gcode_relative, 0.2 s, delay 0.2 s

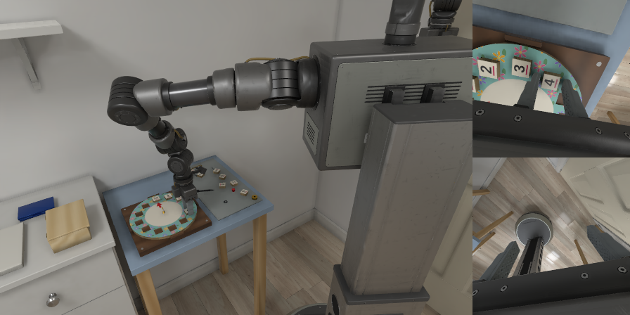R 454 -358 487, 0 0 -100, 0 -100 0, 110. L 231 560 48, 0 0 -100, -87 -49 0, 36. Camera -621 376 755, 86 -1 -50, -3 -100 -4

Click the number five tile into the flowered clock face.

T2 G91 G1 X21.5 Y-6.8 Z9.4 A-0.4 B0.2 C8.5 S35.9
